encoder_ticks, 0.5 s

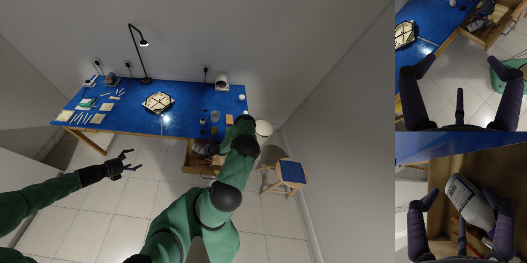R joints 59 43 40 86 110 42 18, 427 -385 693, 72 25 -64, -2 -92 -39, 89. L joints 7 16 28 106 55 39 53, 477 45 1004, 14 -76 -63, -95 -27 12, 102. Torso joints 263. Camera 30 -46 1722, 44 -35 -83, -62 -78 0
2716,2540,2502,3028,3298,2526,2253,89,2130,2231,2369,3256,2678,2487,2655,102,263

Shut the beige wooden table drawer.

2776,2358,2510,3220,3277,2546,2198,76,2129,2229,2368,3257,2676,2487,2657,102,262
